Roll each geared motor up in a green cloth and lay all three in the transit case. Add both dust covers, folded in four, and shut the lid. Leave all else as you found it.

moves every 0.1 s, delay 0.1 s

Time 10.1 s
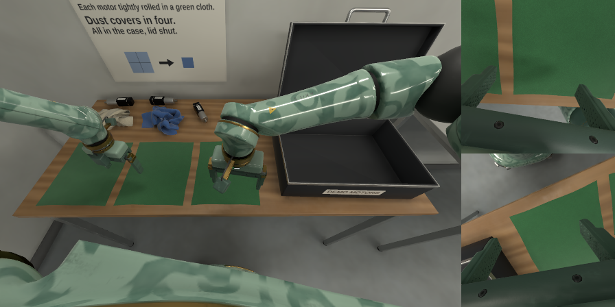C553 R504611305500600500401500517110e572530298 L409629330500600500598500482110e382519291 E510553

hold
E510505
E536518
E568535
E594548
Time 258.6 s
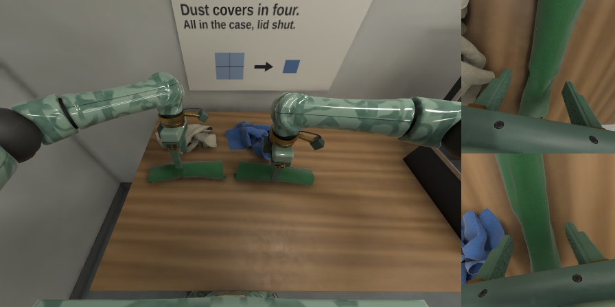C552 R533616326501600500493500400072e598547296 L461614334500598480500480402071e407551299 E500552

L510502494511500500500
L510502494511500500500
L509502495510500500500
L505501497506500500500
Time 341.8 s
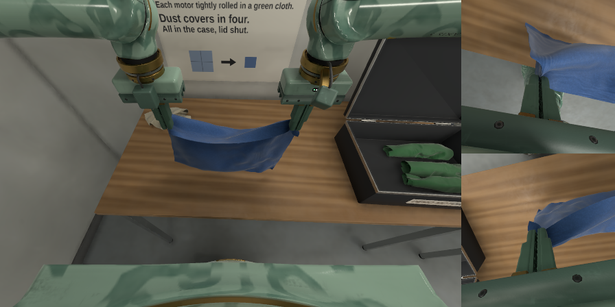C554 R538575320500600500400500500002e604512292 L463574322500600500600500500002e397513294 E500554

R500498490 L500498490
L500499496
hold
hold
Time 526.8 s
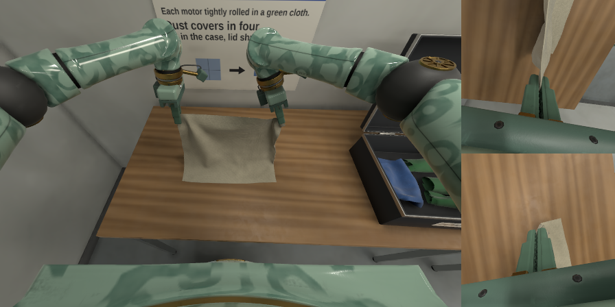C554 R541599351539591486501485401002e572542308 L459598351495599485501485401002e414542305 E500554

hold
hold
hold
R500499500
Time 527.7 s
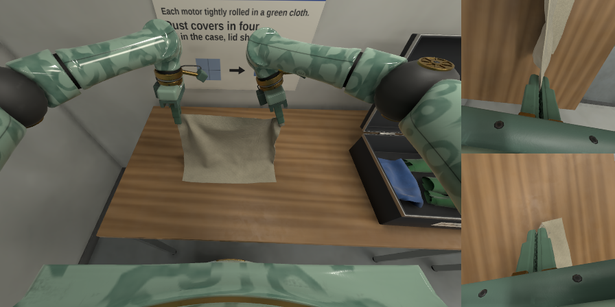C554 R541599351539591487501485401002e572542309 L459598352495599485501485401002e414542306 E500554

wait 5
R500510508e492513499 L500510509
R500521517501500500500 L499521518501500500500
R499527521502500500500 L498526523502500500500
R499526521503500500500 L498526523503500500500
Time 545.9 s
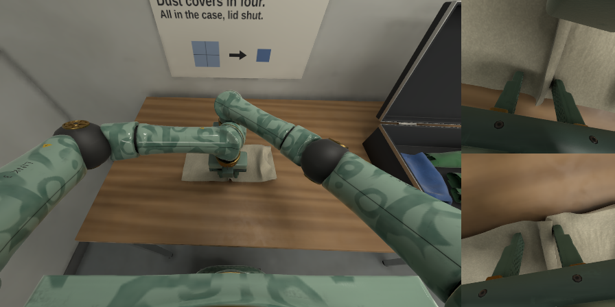C554 R499637350500600500600500497042e548574298 L499635324501599511600500497042e429567302 E500554

R501504500500501500494 L500503500500500500495
hold
hold
L499504500
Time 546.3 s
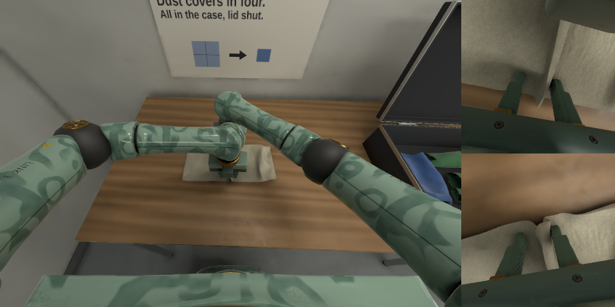C554 R499637350500600501600500497036e548575298 L499635324501599511600500497037e429567302 E500554

R501504499500500500495 L499504500500500500494
hold
hold
hold
R501503500499500500494 L500503499500500500494
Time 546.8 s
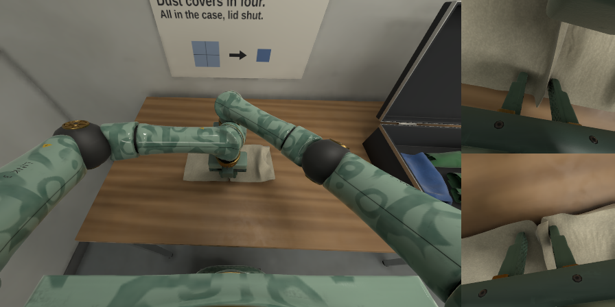C554 R499637350500600501600500497032e549575298 L499635324501599511600500497031e429567302 E500554

hold
R500504500
L500504500
R501503500500500500494 L500504500499500500495
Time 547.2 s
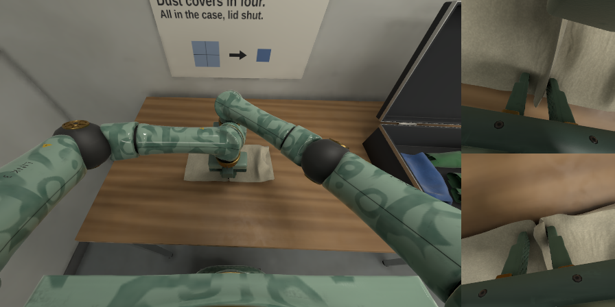C554 R499637350500600500600500497026e548574298 L499635324501599512600500497026e429567302 E500554

hold
R501504500
hold
R501504500500500500495 L499503499500500500494
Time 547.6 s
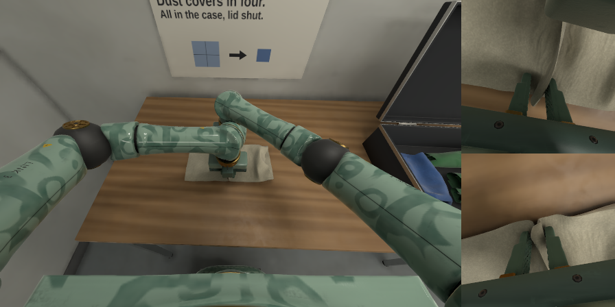C554 R499637350500600500600500497021e548574298 L499635324501599511600500497021e429567302 E500554

hold
L500504500
hold
R501503500500500500494 L500504499500499500495
hold
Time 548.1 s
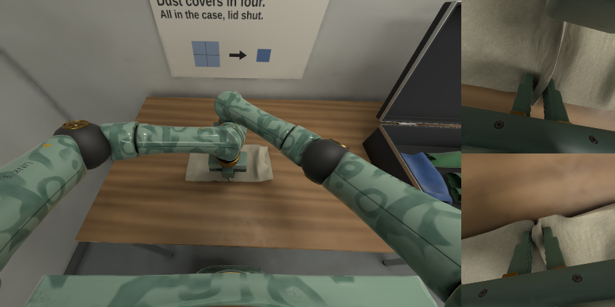C554 R499637350500600501600500497016e548575298 L499635324501599511600500497016e429567302 E500554

R501504500
L499503500
R501504500500500500496 L499503500499500500495
hold
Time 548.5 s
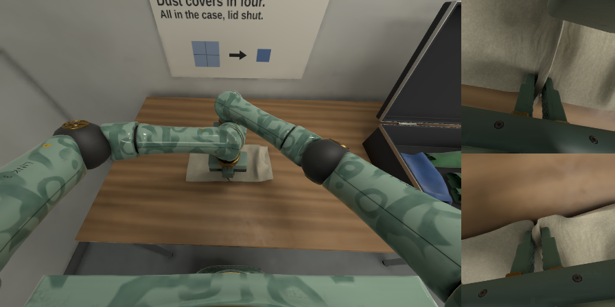C554 R499637350500600501600500497005e548575298 L499635324501599512600500497006e429567302 E500554

L499504499
R501503499
R501503499499501500497 L499504500500500500497
R501504500
R501504500500500500500
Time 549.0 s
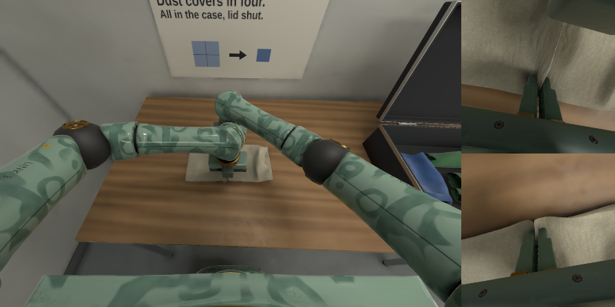C554 R499637350500600500600500497003e549575298 L499635324501599511600499497005e429567302 E500554

hold
hold
hold
R501498500 L499498499
R501491500 L499492499
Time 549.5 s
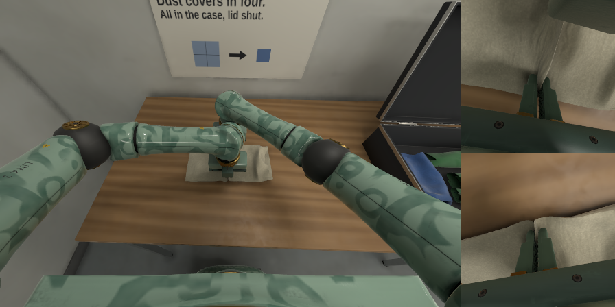C554 R499637350499600501600501497003e549575298 L499635324501599511600499497005e429567302 E500554

R501486500 L499487500
R500484499500500499500 L500484499
R500484499 L500484499499500501500
R500485499 L500486499
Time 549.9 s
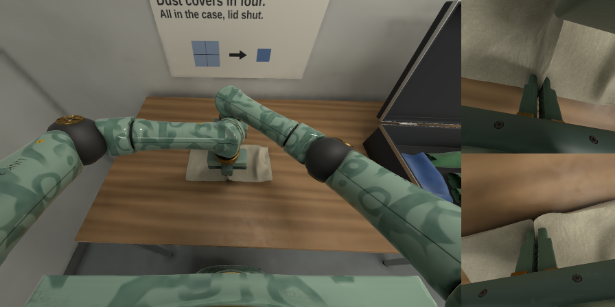C554 R499632350500600501600500497003e550573298 L498630323501599511600499497005e428564303 E500554

R501485500 L500486499
R501485500 L500485499
R500484499 L500485500
R500486499 L500487499
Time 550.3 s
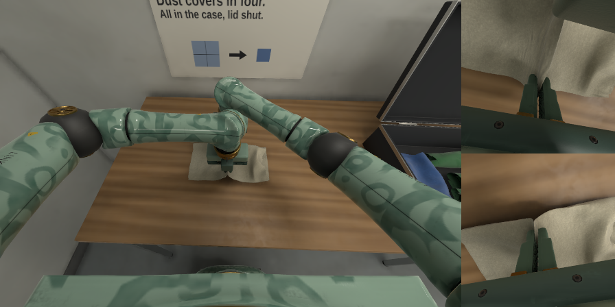C554 R500625350500600500600500497003e551571299 L498624323500599511600500497005e428559304 E500554

R500491499499500500500 L500492499
hold
hold
R500500500
